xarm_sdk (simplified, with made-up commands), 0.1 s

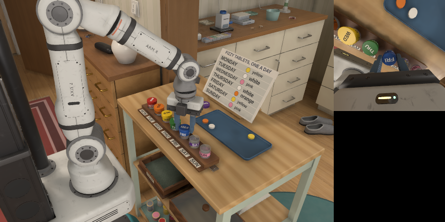R 374 -92 58, 0 0 -100, 57 -82 0, 40. Base. Camera -87 -713 627, 45 71 -54, 84 -54 -2
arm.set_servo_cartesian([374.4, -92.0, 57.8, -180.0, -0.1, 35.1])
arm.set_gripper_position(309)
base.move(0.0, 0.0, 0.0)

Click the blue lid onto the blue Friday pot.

arm.set_servo_cartesian([374.3, -91.9, 52.9, -179.9, -0.2, 35.1])
arm.set_gripper_position(387)
base.move(0.1, 0.0, 0.0)
